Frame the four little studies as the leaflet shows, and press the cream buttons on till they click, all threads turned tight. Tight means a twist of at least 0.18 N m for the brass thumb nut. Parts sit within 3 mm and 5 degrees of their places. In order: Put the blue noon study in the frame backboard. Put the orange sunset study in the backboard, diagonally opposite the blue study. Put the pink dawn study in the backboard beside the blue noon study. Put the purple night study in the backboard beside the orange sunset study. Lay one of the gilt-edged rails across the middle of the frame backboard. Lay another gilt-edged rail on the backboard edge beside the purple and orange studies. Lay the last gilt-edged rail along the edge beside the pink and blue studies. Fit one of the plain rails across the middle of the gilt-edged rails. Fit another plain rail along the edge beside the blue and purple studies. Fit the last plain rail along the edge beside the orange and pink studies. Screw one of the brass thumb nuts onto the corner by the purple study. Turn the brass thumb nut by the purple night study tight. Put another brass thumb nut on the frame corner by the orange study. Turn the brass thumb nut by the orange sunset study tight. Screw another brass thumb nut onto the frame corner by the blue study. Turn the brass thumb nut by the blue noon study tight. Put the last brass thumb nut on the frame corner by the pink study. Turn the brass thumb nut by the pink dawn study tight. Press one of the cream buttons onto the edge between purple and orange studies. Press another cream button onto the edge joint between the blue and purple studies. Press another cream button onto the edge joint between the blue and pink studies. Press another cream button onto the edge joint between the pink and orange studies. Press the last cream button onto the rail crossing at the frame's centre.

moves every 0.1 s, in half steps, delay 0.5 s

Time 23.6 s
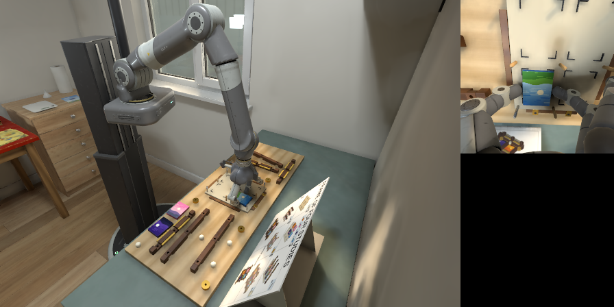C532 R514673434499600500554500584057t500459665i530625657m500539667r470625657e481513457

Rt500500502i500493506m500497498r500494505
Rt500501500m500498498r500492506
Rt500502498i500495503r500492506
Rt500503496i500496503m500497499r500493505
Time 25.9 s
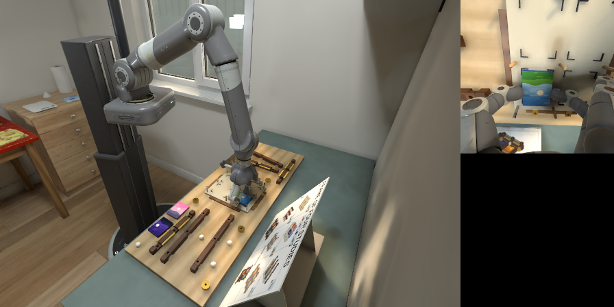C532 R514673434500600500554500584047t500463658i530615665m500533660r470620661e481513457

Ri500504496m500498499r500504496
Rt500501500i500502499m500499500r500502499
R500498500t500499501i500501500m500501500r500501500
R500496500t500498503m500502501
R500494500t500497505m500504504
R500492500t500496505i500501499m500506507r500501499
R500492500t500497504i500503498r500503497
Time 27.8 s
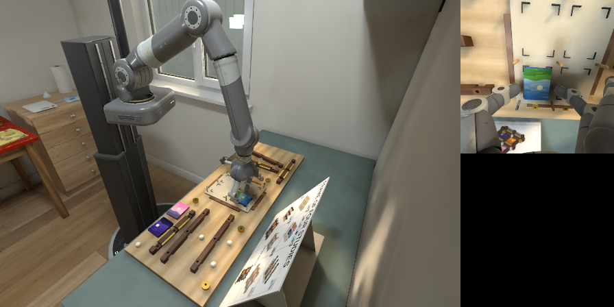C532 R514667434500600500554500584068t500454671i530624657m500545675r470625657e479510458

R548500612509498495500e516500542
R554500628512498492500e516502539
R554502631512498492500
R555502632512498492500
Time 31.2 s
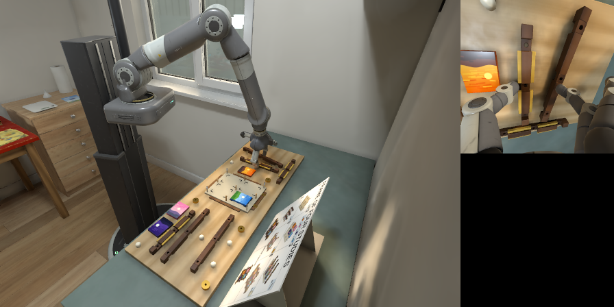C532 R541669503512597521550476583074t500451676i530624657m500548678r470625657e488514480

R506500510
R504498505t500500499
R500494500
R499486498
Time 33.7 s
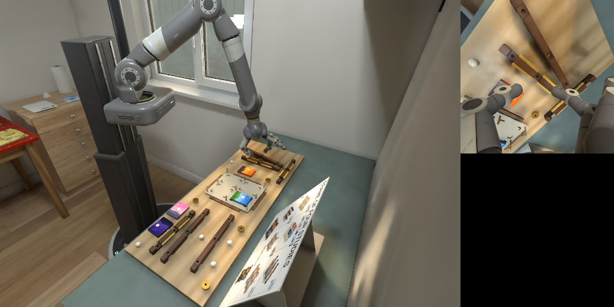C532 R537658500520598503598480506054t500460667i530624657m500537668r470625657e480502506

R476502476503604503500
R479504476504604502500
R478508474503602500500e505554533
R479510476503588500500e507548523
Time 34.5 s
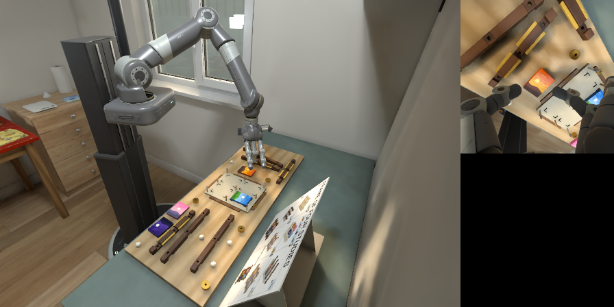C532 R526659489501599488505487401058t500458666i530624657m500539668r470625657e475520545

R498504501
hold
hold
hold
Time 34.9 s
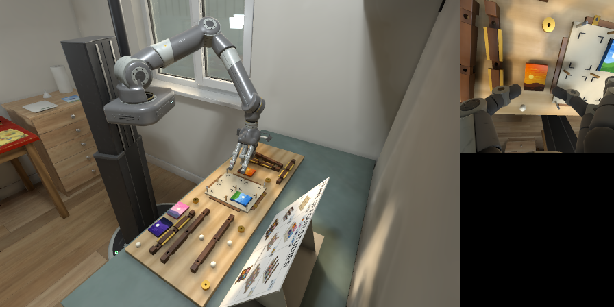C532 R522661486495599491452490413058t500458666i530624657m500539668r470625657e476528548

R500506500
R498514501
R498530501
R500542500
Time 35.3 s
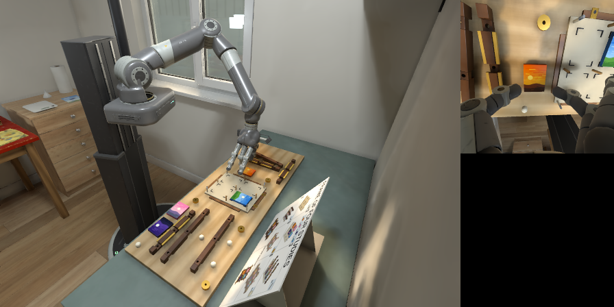C532 R522662485495599491448490415058t500458666i530624657m500539668r470625657e477529548

R500548500
R500548500
R500534500
R500518500
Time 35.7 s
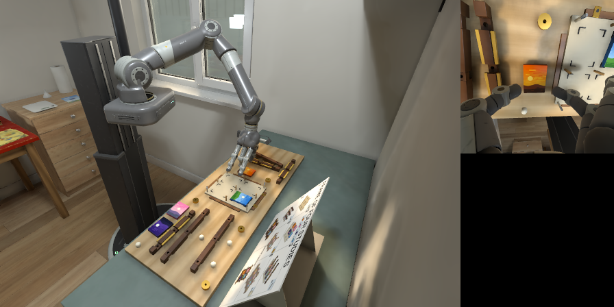C532 R522664485494599491448489415058t500458666i530624657m500539668r470625657e477530548

hold
hold
Rt500497503
Rt500496504
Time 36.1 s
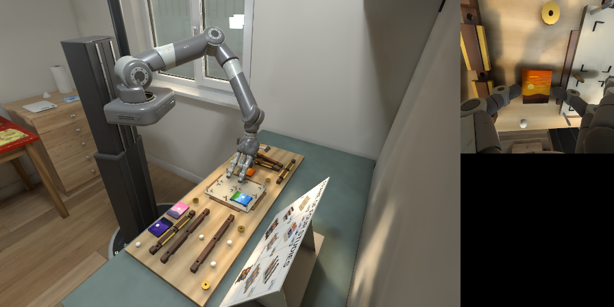C532 R522674486494599491448490415056t500459664i530624657m500539668r470625657e480537547

Rt500499501m500497494
Rt500504495m500496493
Rm500496494
Rm500496497
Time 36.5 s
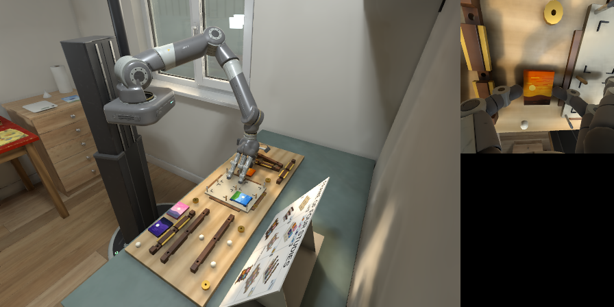C532 R522675486496600492448491415055t500461663i530624657m500539668r470625657e481537546

Rt500500501m500499500
Rt500499504i500496503m500497500r500498502
Ri500493506m500498500r500495504
Rt500501501i500493506m500497499r500494505
Ri500493505m500497498r500495504
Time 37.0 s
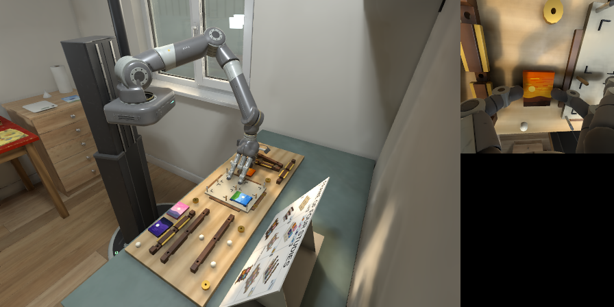C532 R522676486495600492448491415049t500463659i530624657m500535661r470625657e481538546

Ri500493505r500494505
Rr500494504
Ri500497503m500497499r500496503
hold
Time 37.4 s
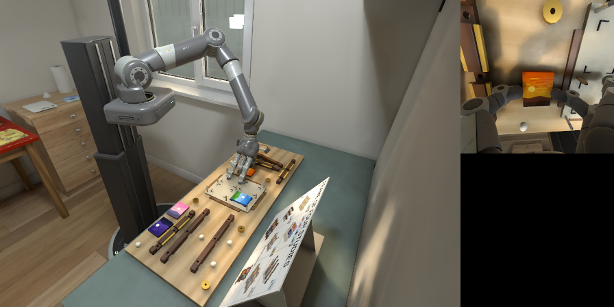C532 R522675485495599491448490415049t500462661i530620661m500534661r470621660e481538547

Ri500503498r500503498
Rt500501500i500503498
Ri500502498r500503498
Ri500502499r500503498
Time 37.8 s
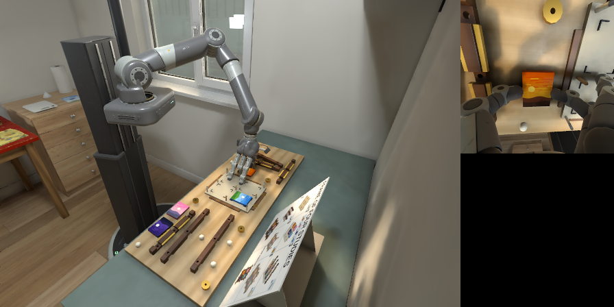C532 R522676485495599491448490415049t500462661i530612666m500534660r470614666e481538547

hold
Ri500503498r500501499
Rr500501499
hold
Ri500501499r500501499
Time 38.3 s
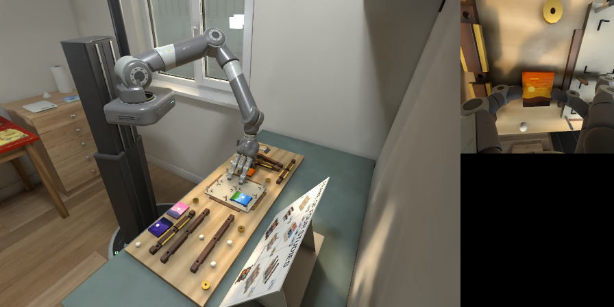C532 R522676485495599491448490415049t500462660i530614666m500534660r470617663e481538547

Rr500501499
Rr500501499
Rt500501500i500501499r500501499
Rt500501500i500501499r500501499
Rt500501500i500505496r500506496
R500496500t500501500r500506496
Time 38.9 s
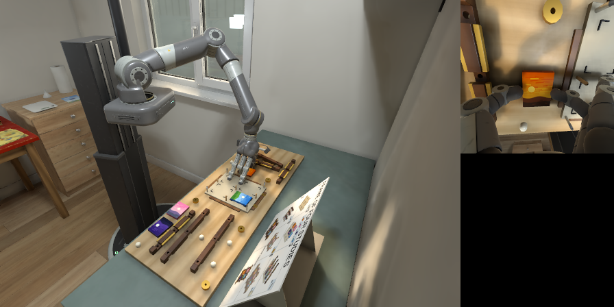C532 R522676485495599491448490415049t500462660i530618663m500534660r470616664e481538547

R500488500t500501500r500505496
R500468500i500505495r500507494
R499450498i500505495
R499438498i500505495e481462509
R495440494i500505495r500505495
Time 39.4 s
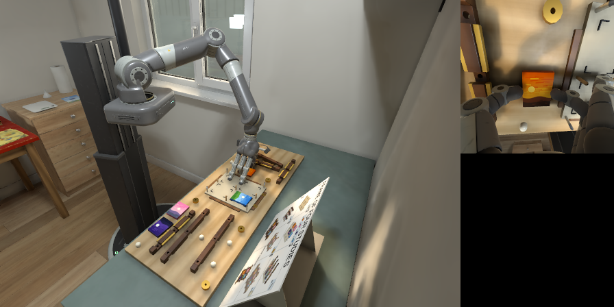C532 R522676485495599491448490415049t500462660i530615665m500534660r470614666e481538547

R481456482500502500500r500505495
R468474464502502499500r500505495
R448490441504502499500
R434500428506502498500
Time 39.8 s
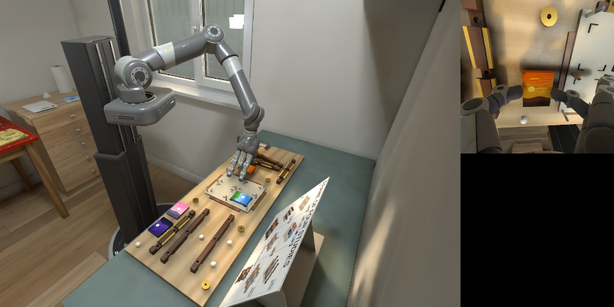C532 R522669485495599491448490415049t500462661i530619662m500534660r470621661e479533547

R435504429
R447506443504502499500
R465510464
R484512482500500500500e509508489
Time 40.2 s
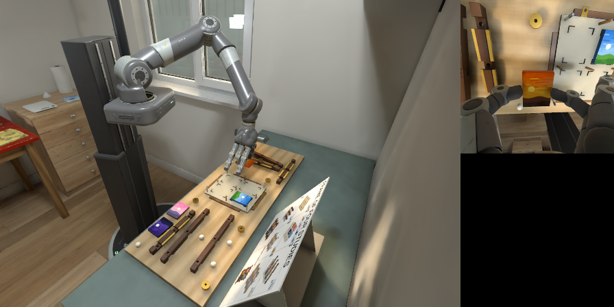C532 R518659481495600491448490415049t500462661i530619662m500534660r470622659e477525546

R495510494
R497506500
R500504500
hold
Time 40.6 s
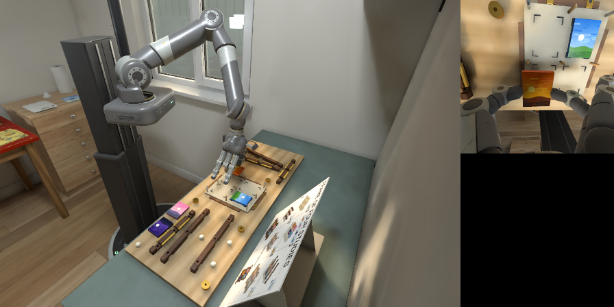C532 R505660467497600495446494416049t500462661i530619662m500534660r470623658e482519533

R500502500
hold
R500500500
hold
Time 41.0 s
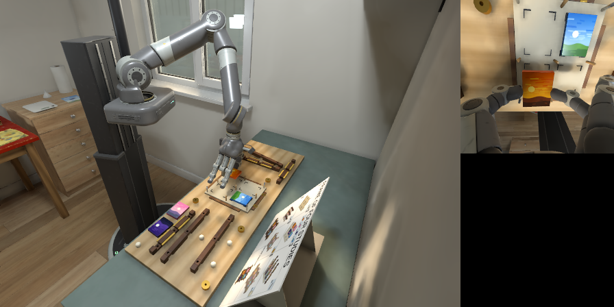C532 R503662465497600495446495416049t500462661i530619662m500534660r470623658e483521531

hold
R500502500497500503500
R500506500495500504500
R501514502494500502500
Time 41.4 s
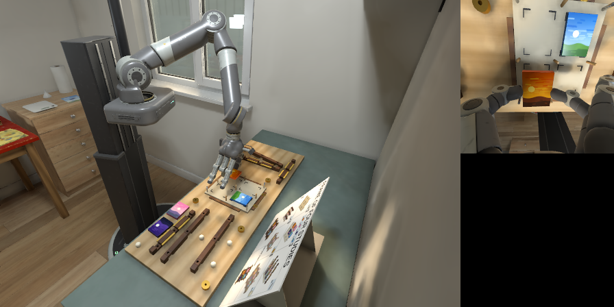C532 R503663464497600495446494416049t500462661i530619662m500534660r470623658e483521531

R500522500
R500530500498500501500
R500532500
R498532501
R498526501
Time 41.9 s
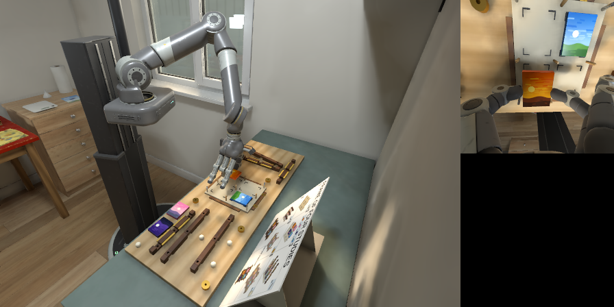C532 R503663464496600494447492416049t500462661i530619662m500534660r470623658e483522533

R500518500
R502510499
hold
R499500498r500505495
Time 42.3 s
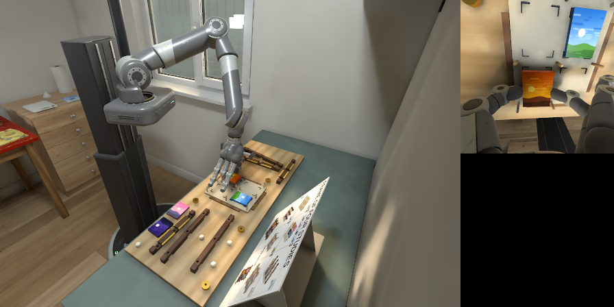C532 R503669465494600492447490416049t500462661i530619662m500534660r470623658e485528534

hold
hold
hold
Ri500503498m500499500r500502498
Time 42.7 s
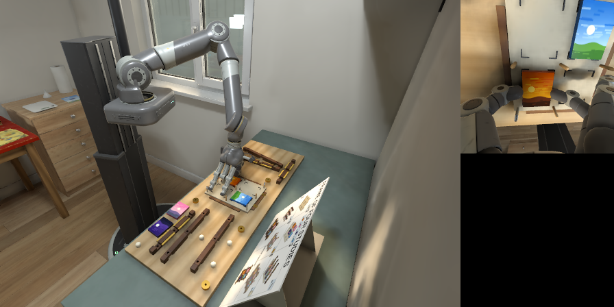C532 R503673465495600492447490416049t500462660i530619662m500534660r470623658e487531533

R500498500t500500499i500501500m500499500r500500501
R500496500t500498502m500502501
R500494500t500497504i500499501m500503503
R500492500t500496506m500504506
R500492500t500499503i500503498m500504506r500501499
Ri500504496
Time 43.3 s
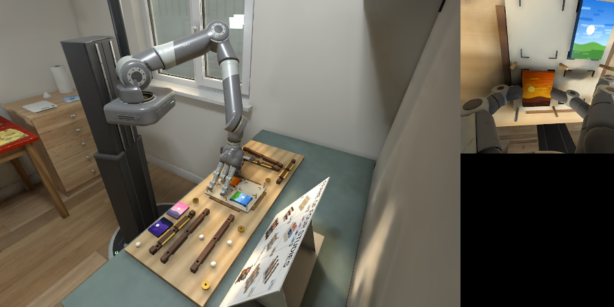C532 R503673465495600492447490416049t500462660i530619662m500534660r470624657e487531533

Rt500501499i500504496
R500500500i500504496
hold
R500498500t500497503m500503505
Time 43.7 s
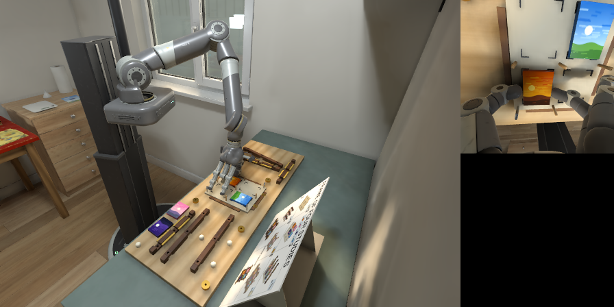C532 R503672465495600492447490416055t500459664i530619662m500537664r470624658e486530533

R499490498t500492511m500506510
R499476498t500493510m500507509
R500450500t500494508
R500428500t500498503e471452518
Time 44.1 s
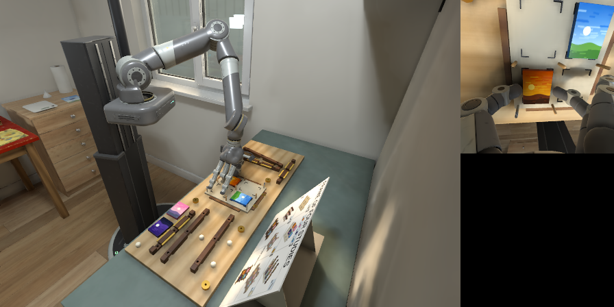C532 R503672465495600492447490416057t500459665i530619662m500540668r470624657e486529533

R493434492e475458511
R483454480t500500499e486468493
R467478454498500501500e503478470
R448494429e519486446
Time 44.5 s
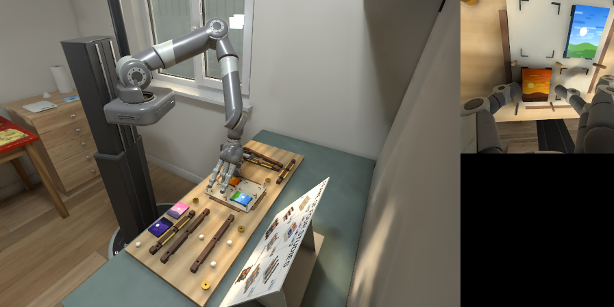C532 R503669464495600492447490416070t500453673i530619662m500546676r470624657e485527533

R429500408498498501500
R419500393
R415500388498500501500
R414502387497500503500
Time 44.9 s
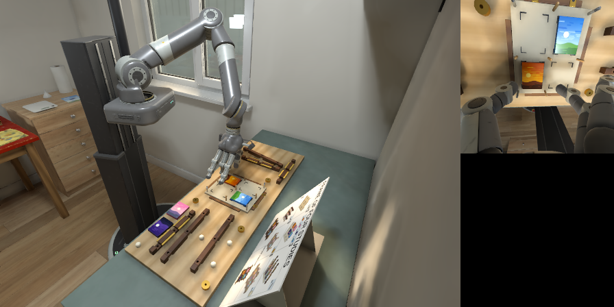C532 R501656463495600492447490416075t500450676i530619662m500548678r470624657e480518535

R415504388e520512392
R420506394
R432508411496498501500
R449510433
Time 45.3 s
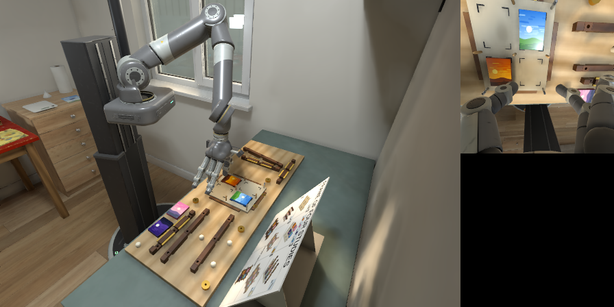C532 R487655443494599491448489416075t500450675i530619662m500548678r470624657e486515518

R470510463
R487508482
R495504494
R499502498
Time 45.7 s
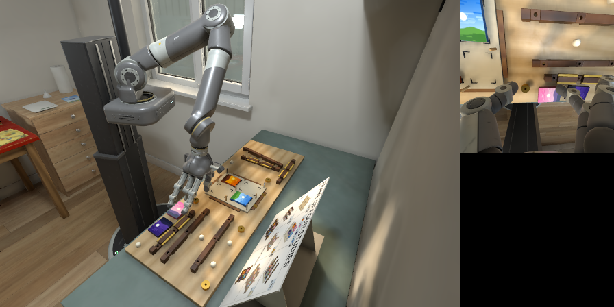C532 R469656419493599490448488415075t500450675i530619662m500548678r470624657e490516492

hold
hold
hold
hold
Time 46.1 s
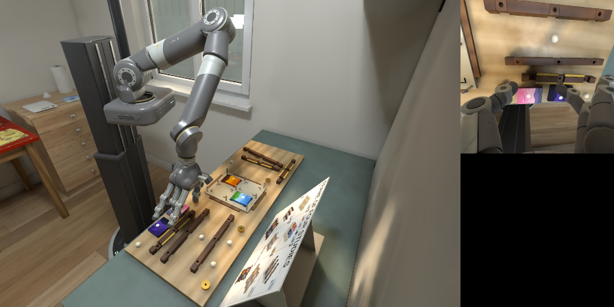C532 R461658409493599488449487415075t500450675i530619662m500548678r470624657e490518481

R501504502
R503510503
R503522503
R500532500
R499536498
R500536500500500500500
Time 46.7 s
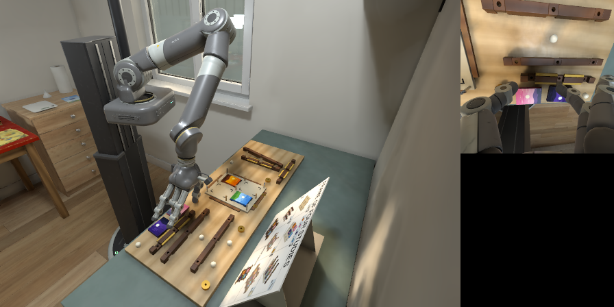C532 R461658408493599488449486415075t500450675i530619662m500548678r470624657e490519481

R500526500
R500514500
R500504500
hold
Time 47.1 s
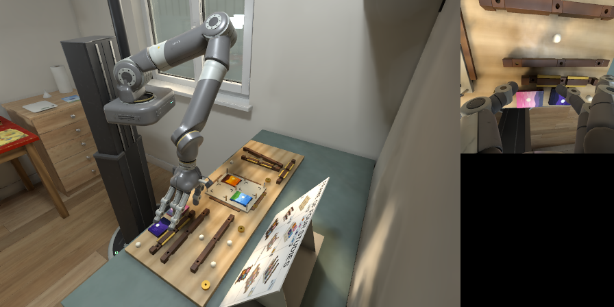C532 R461663409493599488449486415075t500450675i530619662m500548678r470624657e492522479

hold
R499500498
R495500494
R491500487
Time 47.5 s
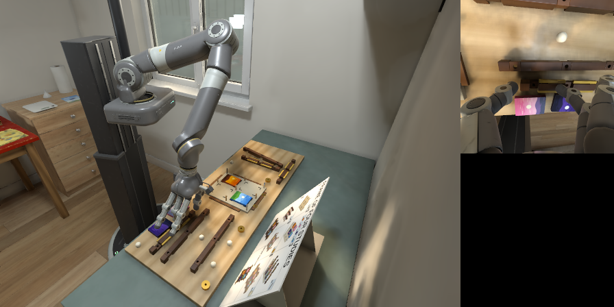C532 R461669409493599488449486415075t500450675i530619662m500548678r470624657e493527477

R488500481
R487500479
R486498481
R486498481t500501501
R484500479
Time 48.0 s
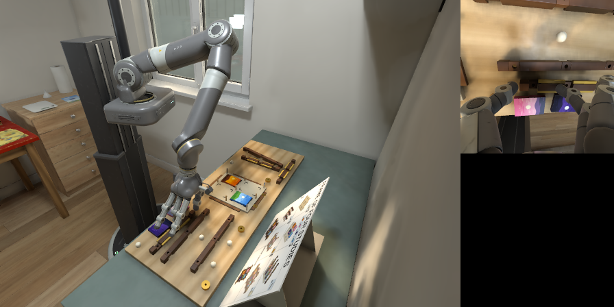C532 R461669408493599488449486415075t500450675i530619662m500548678r470624657e493527477

R486500478e500510484
R488500481
R491500487
R493500492
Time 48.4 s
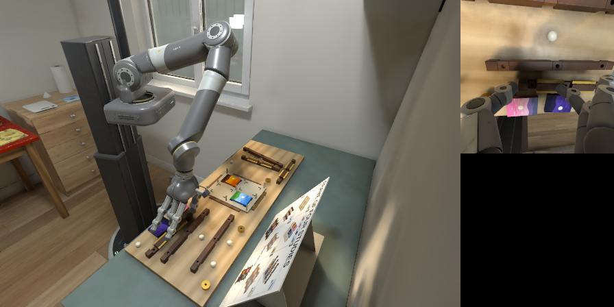C532 R458669404493599488449486415075t500450675i530619662m500548678r470624657e493528473

R499498498
R501494502
R501486502
R501482502
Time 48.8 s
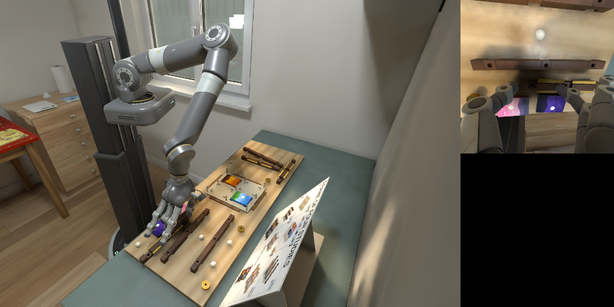C532 R455669400493599488449486415075t500450676i530619662m500548678r470624657e492529469

R500488500
hold
hold
hold
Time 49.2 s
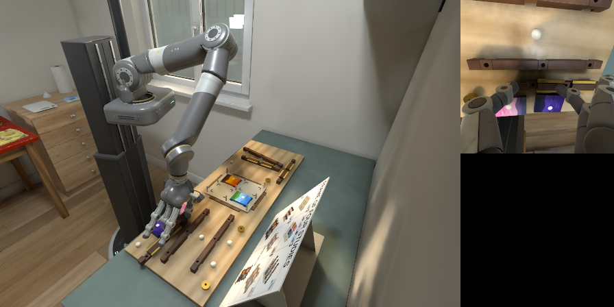C532 R455668399493599488449486415074t500450676i530619662m500548678r470624657e492529468

R500488503t500505494i500506495m500495495
R500474503500504500500
R498466507502518499500t500505493m500495493
R495466515503534497500t500504494m500497496
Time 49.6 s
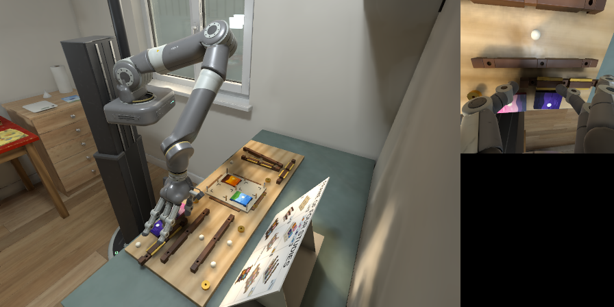C532 R455666399493599488449486415074t500450676i530619662m500548678r470624657e491527469

R494480527505558496500t500505499i500499500m500493499r500498502
R491494535506580495500t500500499i500501499m500499497r500500499
R486500542505596493500t500501500i500501499m500497499r500499500e513524518
R484502546503602492500t500505499i500499500m500491497r500495504
